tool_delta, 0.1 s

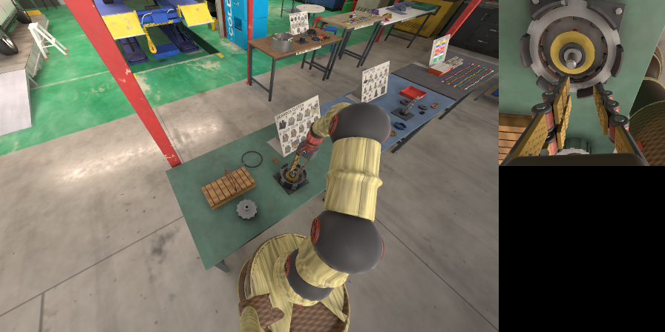R 267 782 544, -19 97 -13, 66 2 -75, 31. Base. Camera 935, 0 81 59, 100 0 0

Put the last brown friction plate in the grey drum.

R471469506501482525500 B500500500
